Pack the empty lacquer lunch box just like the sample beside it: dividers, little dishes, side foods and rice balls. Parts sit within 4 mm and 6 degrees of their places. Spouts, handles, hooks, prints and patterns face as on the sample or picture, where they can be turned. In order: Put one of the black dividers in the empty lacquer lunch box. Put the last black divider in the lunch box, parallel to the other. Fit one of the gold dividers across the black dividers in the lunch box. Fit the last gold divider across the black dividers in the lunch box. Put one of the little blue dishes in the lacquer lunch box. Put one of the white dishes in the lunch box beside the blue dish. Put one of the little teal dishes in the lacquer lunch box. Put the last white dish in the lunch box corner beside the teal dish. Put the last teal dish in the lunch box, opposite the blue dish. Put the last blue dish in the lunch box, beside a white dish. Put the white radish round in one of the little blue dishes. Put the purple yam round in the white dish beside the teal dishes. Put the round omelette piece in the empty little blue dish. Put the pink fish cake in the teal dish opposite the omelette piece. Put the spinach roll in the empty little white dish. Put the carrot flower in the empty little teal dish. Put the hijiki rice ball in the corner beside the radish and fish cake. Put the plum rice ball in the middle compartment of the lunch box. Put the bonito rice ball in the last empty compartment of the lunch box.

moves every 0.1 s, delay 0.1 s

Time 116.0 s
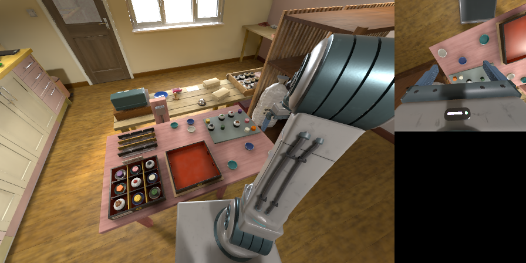C548 R589617356500600499400500496110e544523289

hold
B499500503
B495500510
B490500520
B485500531
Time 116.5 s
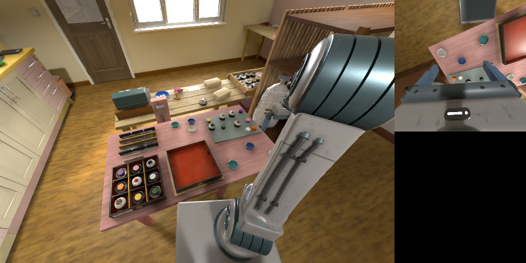C548 R589617356500600499400500496110e544523289

B480499541
R499500500 B475499550
B471498558
B468498564
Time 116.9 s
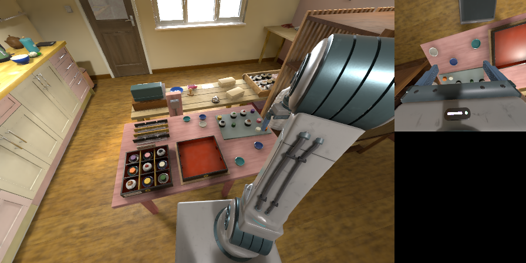C548 R589617356500600499400500496110e544523289

R500500500 B465498570
B463497573
B461497579
B459497581
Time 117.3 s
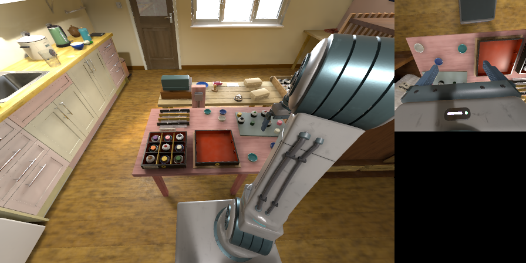C548 R589617356500600499400500496110e544523289

R500500500 B458497581
B458497582
B459497582
B461497579
